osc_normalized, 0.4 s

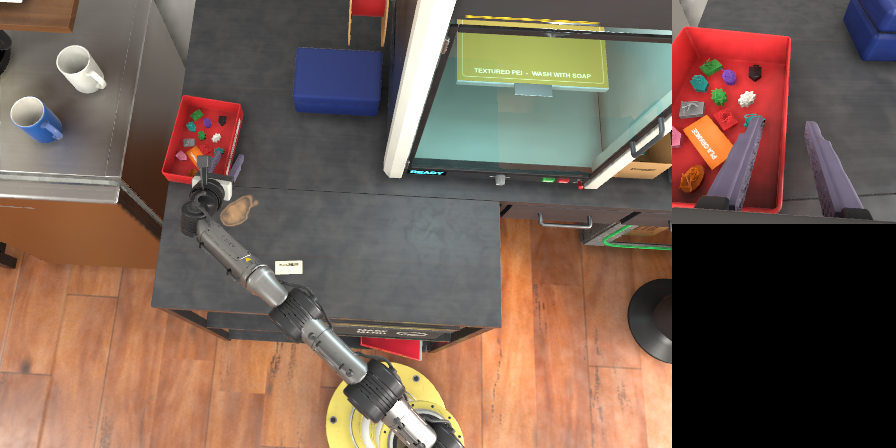R 744 -96 917, 50 -63 -60, -78 -62 0, 42. Camera 196 68 2163, 21 -19 -96, -66 -75 0

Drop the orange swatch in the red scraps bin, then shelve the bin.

[0.000, 0.000, -0.002, -0.001, 0.022, 0.000, 0.96]
